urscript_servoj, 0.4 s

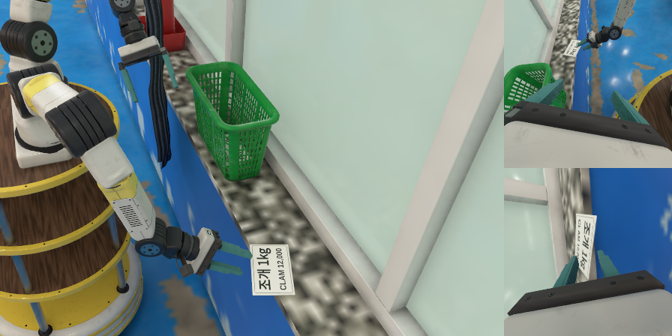R joints 79 57 15 111 125 46 67, 483 -607 757, 85 -21 -49, -52 -14 -84, 45. L joints 36 20 74 140 26 9 80, 384 -153 1039, 13 -68 -73, -94 16 -31, 110. Camera 126 -1339 1758, 34 69 -64, 92 -40 6
servoj([1.3857, 1.0034, 0.2649, 1.9445, 2.1780, 0.8095, 1.1744]) # right
rq_move(151) # right
servoj([0.6322, 0.3542, 1.2887, 2.4463, 0.4614, 0.1600, 1.3898]) # left
rq_move(0) # left

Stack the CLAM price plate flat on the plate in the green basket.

servoj([1.3839, 1.0942, 0.3342, 1.8988, 2.3421, 0.8534, 1.2628]) # right
